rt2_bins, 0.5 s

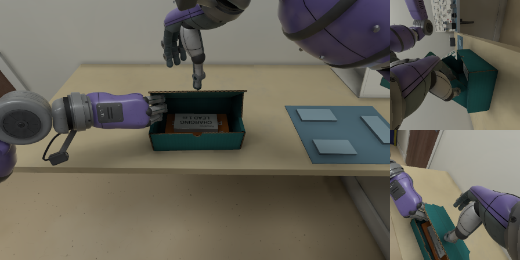R 536 20 956, 7 5 -100, 81 58 8, 70, tips 15 5 125, 21 89 126, 4 89 125, -13 90 121. L 537 95 856, 80 -31 -51, 26 95 -17, 2, tips 16 -40 122, 19 -57 124, 4 -57 124, -13 -63 123. Base. Head 0 47. Camera 208 0 1143, 68 0 -73, 0 -100 0

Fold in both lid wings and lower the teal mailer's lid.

0 128 128 128 128 128 128 69 128 128 128 128 128 128 128 128 128 128 128 128 103 144 145 118 126 110 201 127 139 129 128 121 128 128 121 128 128 122 127 128 128 128 128 128
